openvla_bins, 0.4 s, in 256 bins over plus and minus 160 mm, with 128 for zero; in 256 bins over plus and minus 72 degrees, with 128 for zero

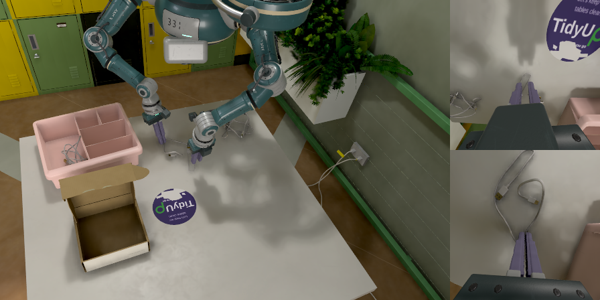R -243 -38 1378, 12 77 62, -76 47 -44, 3. L -99 32 1238, -20 48 86, -84 36 -40, 13. Camera 1762, 10 -68 -72

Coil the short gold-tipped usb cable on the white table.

128 128 128 128 128 128 0 113 132 145 123 146 151 42
